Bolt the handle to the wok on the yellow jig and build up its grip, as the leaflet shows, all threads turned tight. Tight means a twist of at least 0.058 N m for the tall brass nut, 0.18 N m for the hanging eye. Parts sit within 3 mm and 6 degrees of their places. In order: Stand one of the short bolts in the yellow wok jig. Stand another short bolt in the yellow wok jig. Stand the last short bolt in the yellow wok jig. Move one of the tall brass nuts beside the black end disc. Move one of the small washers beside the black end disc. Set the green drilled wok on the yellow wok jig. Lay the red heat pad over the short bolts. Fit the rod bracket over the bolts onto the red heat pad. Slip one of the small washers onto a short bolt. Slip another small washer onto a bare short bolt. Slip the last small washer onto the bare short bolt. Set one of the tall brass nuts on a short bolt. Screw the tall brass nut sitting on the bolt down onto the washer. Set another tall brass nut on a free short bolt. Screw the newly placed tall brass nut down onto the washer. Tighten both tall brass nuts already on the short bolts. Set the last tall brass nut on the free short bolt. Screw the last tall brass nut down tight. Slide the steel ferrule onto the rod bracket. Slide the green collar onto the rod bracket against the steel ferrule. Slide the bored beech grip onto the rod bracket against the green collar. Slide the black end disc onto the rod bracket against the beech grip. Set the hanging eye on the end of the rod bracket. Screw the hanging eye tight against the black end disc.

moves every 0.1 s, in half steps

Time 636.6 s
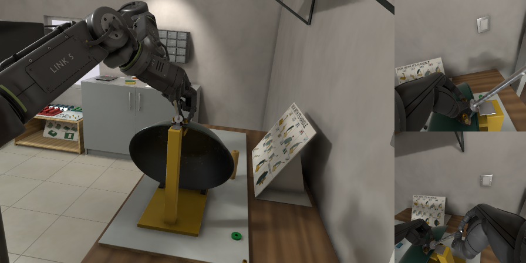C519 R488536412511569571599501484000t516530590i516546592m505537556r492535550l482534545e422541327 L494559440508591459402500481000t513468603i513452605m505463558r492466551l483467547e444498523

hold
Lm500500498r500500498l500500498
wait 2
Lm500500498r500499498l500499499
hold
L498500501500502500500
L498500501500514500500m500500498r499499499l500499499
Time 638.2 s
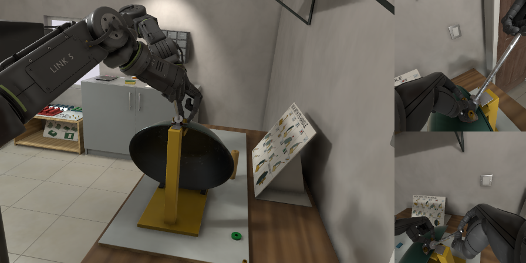C519 R487536412511569571599501484000t516530590i516546592m505537556r492535550l482534545e422541327 L494559440489591460404500526000t515467603i513452605m505462553r491465547l482465543e441501528

L501500497500542500500
L501500497500542500500
L501498497499540498500
L499500498499528498500
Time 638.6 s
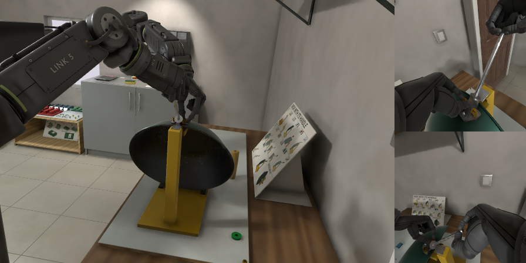C519 R488536412511569571599501484000t516530590i516546592m505537556r492535550l482534545e422541327 L495559440480591463412500548000t515468603i513452605m505462553r491465547l482465543e442505529

hold
hold
hold
hold
Lt502471484i507531481r500499500
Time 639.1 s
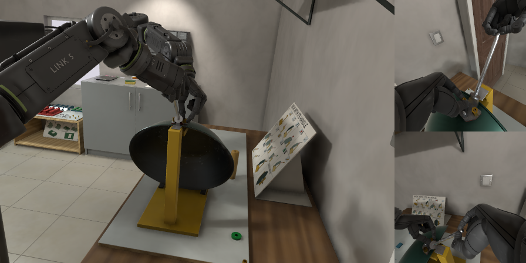C519 R488536412511569571599501484000t515530590i516546592m505537556r492535550l482534545e422541327 L495559440479591464414500551000t515468603i513452605m505462553r491465547l482465543e442507530

Lt500489496i502512496
Lt500501500i500499500r500501500
Li500498500r500501500
Lt500501500i500498500
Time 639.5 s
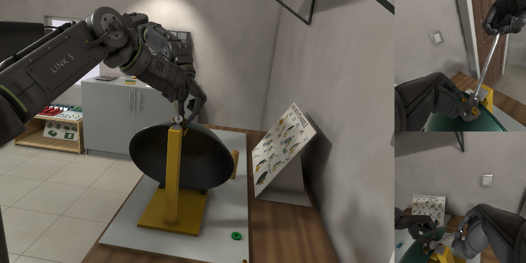C519 R488536412511569571599501484000t516530590i516546592m505537556r492535550l482534545e422541327 L495559440479591464414500551002t515470604i513449605m505463553r491465547l482465543e442507530

Lt500501500i500498500
L497498499t500502500
Lt500501499
hold
Lt499502500m500501504r500500503l500501501
Lm500501503r500501503l500502505
Rt499503498i500497499 Lt498502501m500501506r500501506l500501504
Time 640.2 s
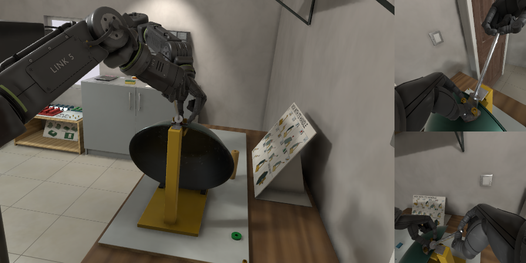C519 R488536412511569571599501484000t516530590i516546592m505537556r492535550l482534545e422541327 L495559440479591464414500551004t514473604i513448605m505464555r492466549l482466545e442507530

hold
Ll501500501
Lm500500502r500500502l500500501
Lm500500502l500500501
